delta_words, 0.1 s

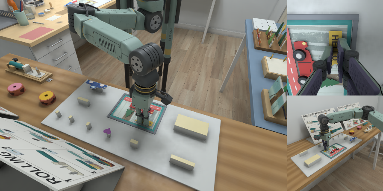R 9 473 371, 0 100 0, -39 0 -92, 7. Base. Camera 496, 1 69 72, 100 -2 0

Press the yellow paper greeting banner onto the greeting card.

R right 0 open 6
